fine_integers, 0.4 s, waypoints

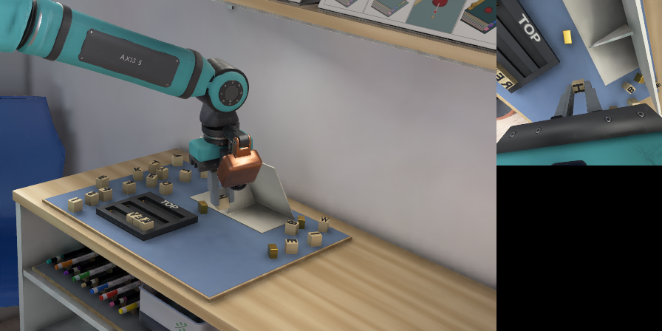R 664 -192 859, 10 -1 -99, 94 -33 10, 21. Camera -392 -1174 1490, 70 61 -36, 68 -73 7
66402,-19215,85876,25044,17775,1142,2074

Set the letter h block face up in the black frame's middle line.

64588,-17341,85904,16557,25611,96,0
